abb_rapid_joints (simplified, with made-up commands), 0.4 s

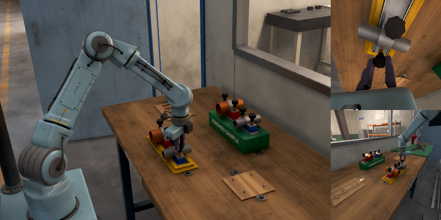R joints -40 41 -44 106 22 57 19, 549 79 88, 0 0 -100, 84 54 0, 24. Torso joints 531. Base. Camera 99 -1048 774, 30 86 -41, 93 -35 -6
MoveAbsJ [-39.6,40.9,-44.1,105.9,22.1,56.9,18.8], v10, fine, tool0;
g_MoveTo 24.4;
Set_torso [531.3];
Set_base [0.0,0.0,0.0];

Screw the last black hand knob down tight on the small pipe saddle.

MoveAbsJ [-46.5,47.8,-58.8,106.0,31.5,65.8,57.8], v150, fine, tool0;
g_MoveTo 17.5;
